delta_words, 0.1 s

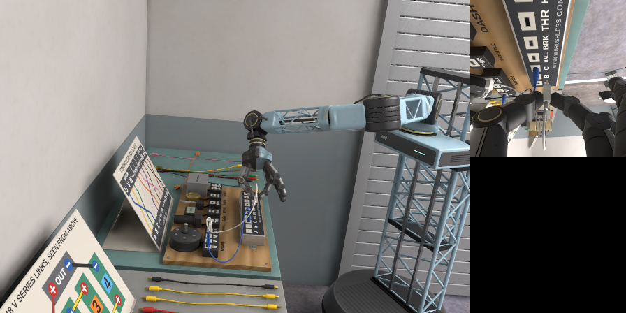R 132 643 1488, 3 76 -65, 100 -8 -4, 5, tips 0 -17 175, 30 96 176, 0 11 177, -30 94 177. Base. Camera 1612, 3 32 95, 100 -8 0

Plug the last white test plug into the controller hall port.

R left 20 down 25 tipnear 1 ccw 3 close 5t500522489i500500500m500468482r500500500 B500500500
